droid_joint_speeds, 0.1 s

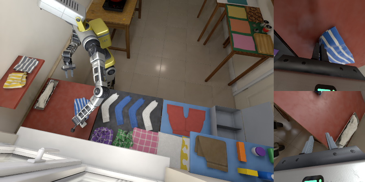R joints 14 16 -55 121 13 -81 -46, 344 33 880, 40 41 -82, 84 19 50, 41. L joints 54 71 -86 67 108 -56 4, 403 490 807, 8 -23 -97, 29 -93 24, 4. Torso joints 476. Base. Camera 144 944 1980, -23 -37 -90, -87 50 2

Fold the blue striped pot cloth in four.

[0.06, -0.39, 0.00, -0.37, 0.22, -0.02, 0.12, 0.63, 0.00, 0.00, 0.00, 0.00, 0.00, 0.00, 0.00, 0.95, 0.000, 0.000, 0.000, 0.00]
